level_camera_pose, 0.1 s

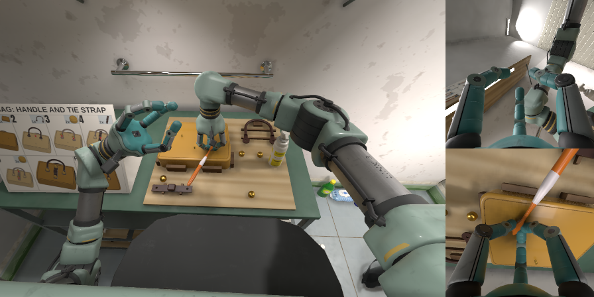R -42 535 436, -3 100 -3, -92 -2 40, 6, tips 0 -15 146, 6 7 144, -5 7 143. L -109 259 294, 84 -54 11, 46 58 -67, 38, tips 0 27 147, 23 -13 146, -23 -13 146. Base. Head 3 51. Camera 622, 0 78 62, 100 0 0
R490634359497600497408498540006t500500500i500500500m500500500 L473565324584446511546558433038t500500500i500500500m500500500 B500500500 E500500

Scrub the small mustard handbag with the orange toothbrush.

R499634359497600497408499540000t500517491i488490491m512489491 Lm501500500
